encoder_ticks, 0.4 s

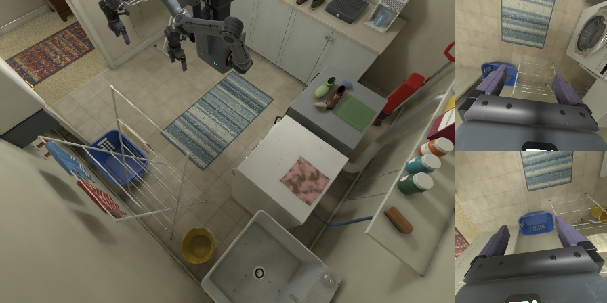R joints -11 146 16 92 -84 54 110, 425 -432 1267, 0 0 -100, 0 100 0, 94. L joints 158 7 -110 108 -51 60 -159, 319 -35 1241, 0 0 -100, 0 100 0, 94. Torso joints 476. Base. Camera 923 863 2282, -32 -25 -91, -67 75 3
1922,3710,2234,3099,1096,2666,3301,94,3848,2124,793,3279,1469,2733,241,94,476,0,0,2048

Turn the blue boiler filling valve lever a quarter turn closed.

1919,3713,2234,3093,1097,2668,3298,94,3848,2121,790,3274,1469,2733,238,94,476,9,-4,2058
